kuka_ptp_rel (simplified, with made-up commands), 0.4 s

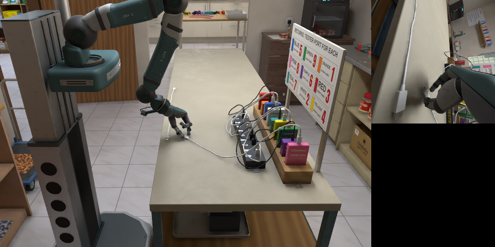R joints -9 67 138 -74 -47, 416 39 21, 38 -39 -84, 71 70 0, 8, tips 16 31 123, 16 64 124, 6 43 73. Torso joints 800. Base. Camera 464 -1083 639, -4 89 -45, 100 3 -1

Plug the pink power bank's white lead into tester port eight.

PTP_REL {A1 0.77, A2 1.14, A3 -1.47, A4 0.38, A5 -0.14}
GRIP(13.6)
SET_thumb({thumb_x -1.1, thumb_y -9.3, thumb_z 1.7})
SET_index({index_x -1.1, index_y 8.2, index_z 1.6})
SET_middle({middle_x 0.1, middle_y -0.1, middle_z 2.8})
